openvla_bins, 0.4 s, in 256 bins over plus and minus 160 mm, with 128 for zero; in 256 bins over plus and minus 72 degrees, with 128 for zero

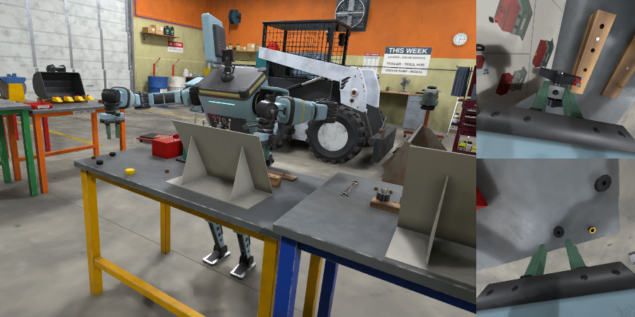R -650 -116 1674, -5 96 28, -62 19 -77, 37. L 104 9 1320, -4 96 27, 56 -20 80, 26. Base. Camera 1269, 6 -96 -27

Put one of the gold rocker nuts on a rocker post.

77 174 99 128 125 127 86 128 128 128 128 128 128 0 128 128 128
